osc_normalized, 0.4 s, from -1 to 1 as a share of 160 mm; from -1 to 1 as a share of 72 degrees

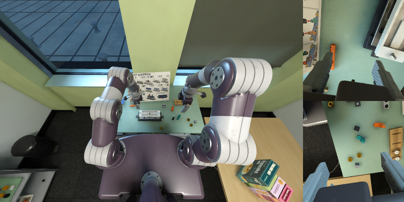R 364 -210 315, 0 0 -100, 100 0 0, 94. L 480 124 119, 0 0 -100, -100 -9 0, 72. Base. Head 0 58. Camera 13 0 915, 53 0 -85, 0 -100 0

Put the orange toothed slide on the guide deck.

[0.001, 0.002, 0.000, 0.000, 0.000, 0.000, -1.00, 0.229, 0.333, -0.216, 0.001, 0.001, 0.035, 0.43, 0.000, 0.000, 0.000, 0.000, 0.000]
